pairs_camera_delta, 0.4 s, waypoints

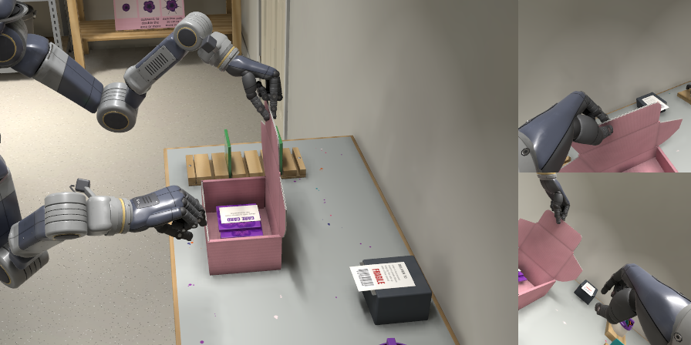R -116 98 1343, 57 55 62, 73 -68 -6, 9, tips 15 29 124, 15 63 125, 6 44 75, -10 40 66, -22 39 60. L 23 -125 1598, 25 96 13, -97 25 1, 0, tips 16 -39 124, 19 -52 126, 6 -44 66, -10 -41 58, -21 -41 53. Base. Camera 1041, 0 -85 -53

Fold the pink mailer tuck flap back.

R: position x=-1 y=+0 z=+0 rotation rx=+0.1 ry=+0.0 rz=+0.0 grip=+1 thumb thumb_x=+0 thumb_y=-1 thumb_z=+0 index index_x=+0 index_y=+1 index_z=+0 middle middle_x=+0 middle_y=+0 middle_z=+0 ring ring_x=+0 ring_y=+0 ring_z=+0 little little_x=+0 little_y=+0 little_z=+0 | L: position x=-30 y=+10 z=+1 rotation rx=+3.6 ry=+14.6 rz=-23.8 grip=+1 thumb thumb_x=+1 thumb_y=-17 thumb_z=-7 index index_x=+0 index_y=+18 index_z=-8 middle middle_x=+0 middle_y=-1 middle_z=-3 ring ring_x=-1 ring_y=-2 ring_z=-2 little little_x=+0 little_y=-1 little_z=-2 | base forward=+0 left=+0 turn_left=+0.0
